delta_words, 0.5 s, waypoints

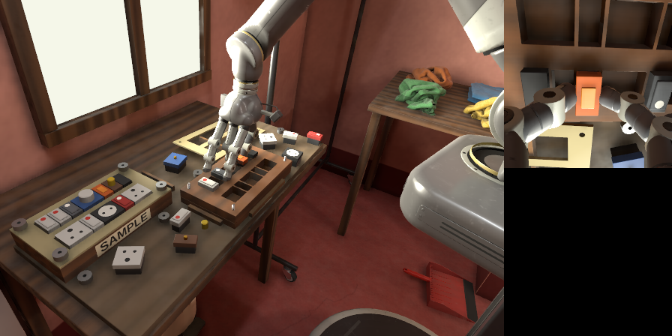R -3 483 762, -4 100 -6, -52 -8 -85, 18, tips 0 -22 175, 30 95 176, 0 19 177, -30 95 176. Camera 566, 4 57 82, 100 -7 0

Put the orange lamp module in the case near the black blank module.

R down 1 tipaway 0 open 3t500498500i500500500m500502500r500500500
